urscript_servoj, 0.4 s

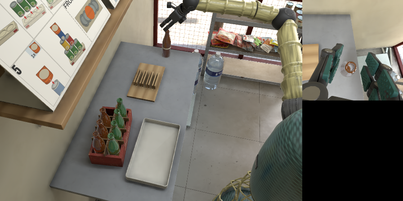R joints 147 74 42 95 -96 -67 37, 781 -666 236, 56 -18 -81, -31 -95 -1, 48. Torso joints 528. Camera 468 631 1167, 19 -60 -77, -95 -30 0
servoj([2.5672, 1.2900, 0.7305, 1.6540, -1.6800, -1.1659, 0.6424])
rq_move(146)
set_torso([0.528])

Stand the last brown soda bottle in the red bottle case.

servoj([2.5721, 1.2896, 0.7276, 1.6540, -1.6915, -1.1687, 0.6479])
